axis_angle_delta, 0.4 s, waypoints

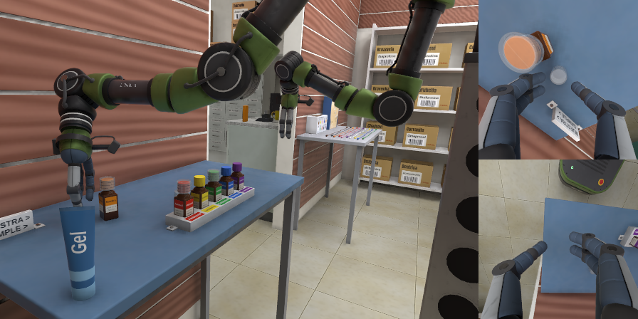R 478 -181 945, -3 6 -100, -42 90 7, 34, tips 0 -26 145, 12 25 147, -12 25 147. L 528 514 848, 4 -3 -100, -84 54 -5, 40, tips 0 29 146, 12 -27 146, -12 -28 146. Base. Camera -155 765 1091, 66 -72 -22, -73 -68 4

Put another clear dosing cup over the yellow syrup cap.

right position: 0.0 0.0 0.0; gripper: 3.4; thumb: 0.0 0.0 0.0; index: 0.0 0.1 0.0; middle: 0.0 0.0 0.0
left position: -0.2 0.0 -2.9; rotation: -0.02 0.03 1.00 2.6; gripper: 3.9; thumb: 0.0 0.0 0.0; index: 0.0 0.0 0.0; middle: 0.0 0.0 0.0
base: 0.0 0.0 0.0
